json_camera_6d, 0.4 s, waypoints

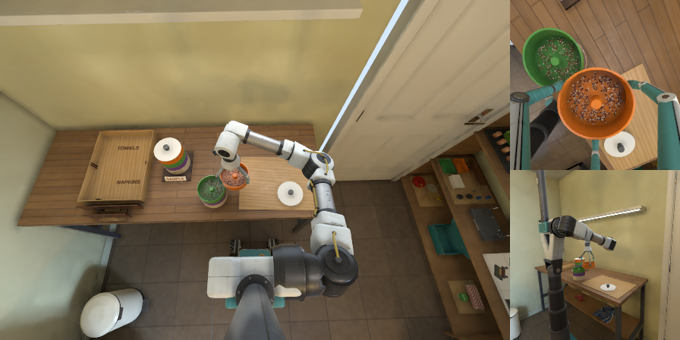R -105 27 1065, 0 41 91, 86 -46 21, 137, tips 0 -72 199, 65 38 200, -67 40 199. Base. Camera 1168, 0 -41 -91
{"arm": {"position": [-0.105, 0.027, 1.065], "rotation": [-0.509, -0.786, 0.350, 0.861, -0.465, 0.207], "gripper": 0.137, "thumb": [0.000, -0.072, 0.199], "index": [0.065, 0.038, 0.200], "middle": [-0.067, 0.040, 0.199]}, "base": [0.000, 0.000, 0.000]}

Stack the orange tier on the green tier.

{"arm": {"position": [-0.126, 0.047, 1.053], "rotation": [-0.471, -0.806, 0.360, 0.882, -0.430, 0.192], "gripper": 0.122, "thumb": [0.000, -0.057, 0.200], "index": [0.048, 0.028, 0.202], "middle": [-0.048, 0.027, 0.201]}, "base": [0.000, 0.000, 0.000]}
